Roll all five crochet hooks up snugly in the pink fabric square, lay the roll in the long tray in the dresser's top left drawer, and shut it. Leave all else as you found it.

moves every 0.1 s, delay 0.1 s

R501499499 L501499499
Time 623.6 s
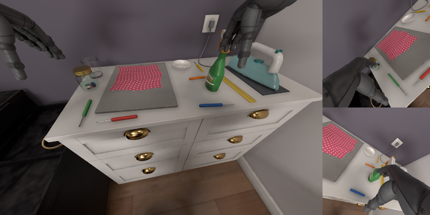C545 R544528325500600500504500600096t515488623i521606624m504606625r487607622l472604602e602517262 L422529316500600500496500400096t515512623i521394624m504394625r487393622l472396602e373526248

R501496498 L501496498
R500488497501500500500e498495501 L501488497501500500500e502499506
R500480496e497488499 L500480496e503494507
R500474495e496481496 L500475495501500500500e504486504
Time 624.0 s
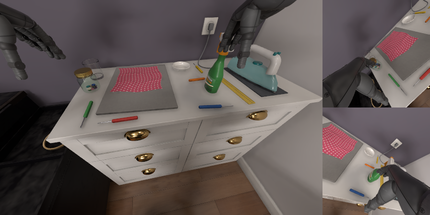C544 R544528326500600501504499600096t515488623i521606624m504606625r487607622l472604602e601519263 L422529317500600501496501400096t515512623i521394624m504394625r487393622l472396602e373529251

R501473496500500500500e494480497 L500473496e507485506
R501473499e494480497 L501473499e508484507
R501477501e495479496 L501476501e506483504
R500479500e497478494 L501478500e504481499
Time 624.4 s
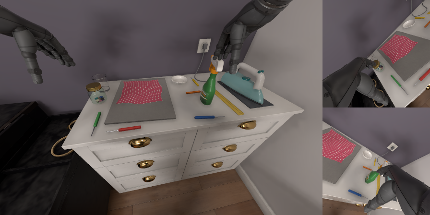C540 R544530334500600501504499600096t515488623i521606624m504606625r487607622l472604602e600524270 L422531325500600501496501400096t515512623i521394624m504394625r487393622l472396602e376536262

R500478499e497478494 L501478499e504481499
R501478499e496478495 L501477499e505481500
R501477500e496477495 L501477500e506481500
R501479501e496478495 L501479501e505482500
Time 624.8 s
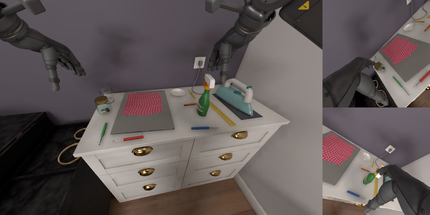C536 R545535343500600501504499600096t515488623i521606624m504606625r487607622l472604602e598528277 L422535334500600501496501400096t515512623i521394624m504394625r487393622l472396602e378542270

R501479501e496479495 L501479501e506483501
R501482500e497481496 L501481500e507486502
R500484500e497482497 L501483500e506488502
R500488501500500500500e498484497 L500487501500500500500e505489501
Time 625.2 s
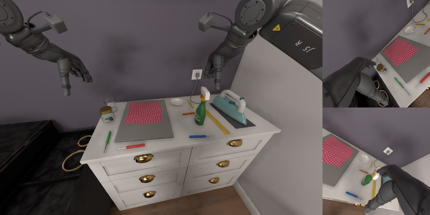C533 R545538350500600501504499600096t515488623i521606624m504606625r487607622l472604602e597530281 L423539341500600501496501400096t515512623i521394624m504394625r487393622l472396602e381546278

R501494501499500500500 L500494501499500500500e506497505
R501499500 Le505504506
R501501500
hold
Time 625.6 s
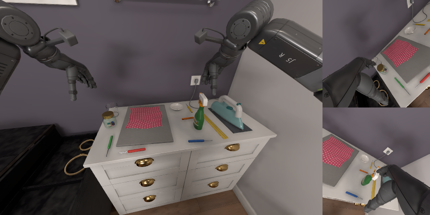C532 R545542354500600499504501600096t515488623i521606624m504606625r487607622l472604602e596532284 L423543345501600500496500400096t515512623i521394624m504394625r487393622l472396602e383550282

L501497498
hold
Rm500499500
Ri498500500m500485500r500492501l500499501
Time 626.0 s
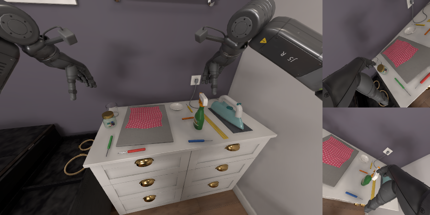C532 R545542354500600500504500600096t515488623i521606624m504606625r487607622l472604602e596531284 L423542345500600500496500400096t515512623i521394624m504394625r487393622l472396602e383550282

Ri496500500m500453485r500462496l502480507
Ri495500500m501446465r502438471l505448498
Rm502460454r502448450l507438471
Ri498500500m502484466r503476452l505461452
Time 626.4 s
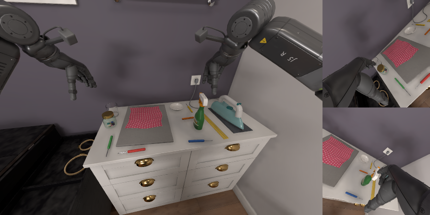C532 R545542354500600500504500600076t515488623i517605624m505553600r488552604l475563606e596531283 L423542345500600500496500400096t515512623i521394624m504394625r487393622l472396602e383550282

Rl502488464
Rm501499495l500501484
Rr500500498
Rl500501497 Lm500501500
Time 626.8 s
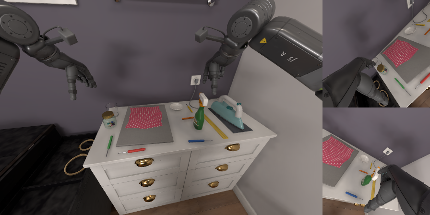C532 R545542354500600500504500600072t515488623i515606624m507544575r490540567l479539561e596531283 L423542345500600500496500400096t515512623i521394624m504394625r487393622l472396602e383550282

Li498500500m500515500r500508501l500501501
Li496500500m500547485r500538496l502520507
Li495500500m501554465r502562471l505552498
Lm502540454r502552451l507562471
Li498500500m502516466r503524452l505539452
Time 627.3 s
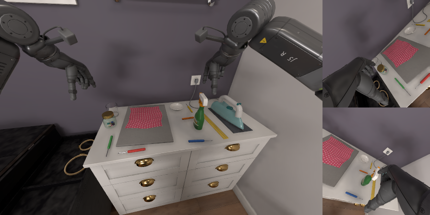C532 R545542354500600500504500600072t515488623i515606624m507544575r490540566l478539560e596531283 L423542345500600500496500400080t515512623i517394624m504440609r487436615l474422609e383550282

Ll502512463
Lm501501495l500499484
Ll501500497
Rt500505501i500495501 Lt500495501i500505501m500500499r500500499l500499498
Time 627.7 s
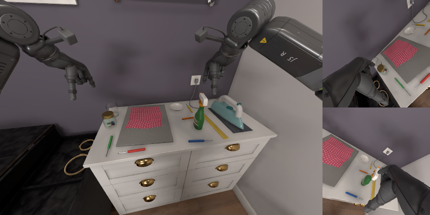C532 R545542354500600500504500600072t515488623i515606624m507544575r490540566l478539560e596531283 L423542345500600500496500400072t515512623i515395624m506456575r490460567l479462562e383550282

Rt500511502i500490502 Lt500489502i500511502
Rt500512501i500488501 Lt500488501i500512501
Rt500512500i500487500 Lt500488500i500513500
Rt500510500i500489500 Lt500490500i500511500
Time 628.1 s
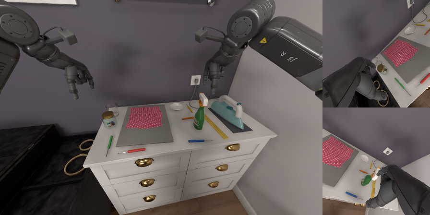C532 R545542354500600500504500600054t515500625i515593626m507544575r490540566l478539560e596531283 L423542345500600500496500400054t515500625i515407626m506456574r490460566l478461560e383550282

Rt500511500i500488500 Lt500489500i500512500
Rt500512500i500488500 Lt500488500i500512500
Rt500510500i500488500 Lt500490500i500512500
Rt500509500i500490500 Lt500491500i500507500
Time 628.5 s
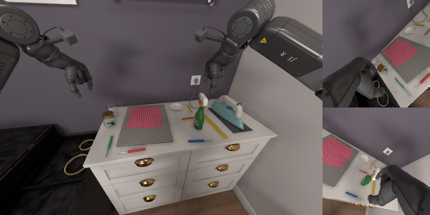C532 R545542354500600500504500600032t515514625i515577625m507544575r490540566l478539560e596531283 L423542345500600500496500400032t515486625i515423625m506456574r490460566l478461560e383550282

Rt500509500i500495500 Lt500491500i500505500
Rt500501499i500496499m500500499 Lt500498499i500505499
Rt501515497i502482496m500500497r500500498l501500498 Lt501486496i502519495m500500498r500500498l501500498
Rt500503500i500499500m499500500r500500499l501500500 Lt500497500i500501500m499500500r499500500l501500500
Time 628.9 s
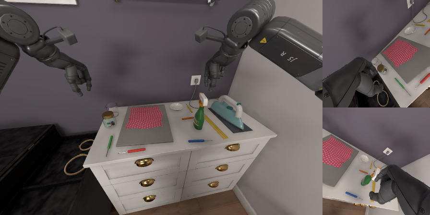C532 R545542354500600500504500600020t515521624i516569625m507544574r490540566l478539560e596531283 L423542345500600500496500400020t515478624i516431625m506456574r490460566l478461560e383550282

Rt501511498i501492498m500500499r500500499l500500499 Lt501489498i501507498m500500499r500500499l500500499
Rt499496501i498509502m500500501r500500501l500500501 Lt499504501i498491502m500500501r500500501l500500501
Lt499504501
hold
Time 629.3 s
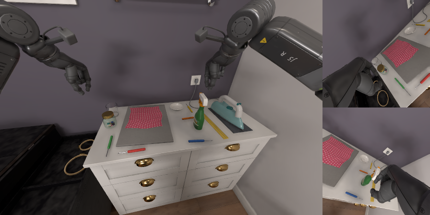C532 R545542354500600500504500600011t516528624i516565625m506544574r490540566l479539559e596531283 L423542345500600500496500400011t516472623i516435624m506456574r490460565l479461559e383550282

Ri500502500
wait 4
L501498498
R501498498 L501497497
hold
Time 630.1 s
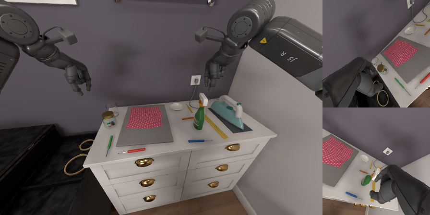C532 R545541354500600500504500600017t515524624i515569625m506544574r490540566l479539560e596531283 L423542345500600500496500400017t515476624i515431625m506456574r490460566l479461560e383550282

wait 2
L501499499
R500500498500500501500
R498501498500500504500
R495502497499500507500e504501498
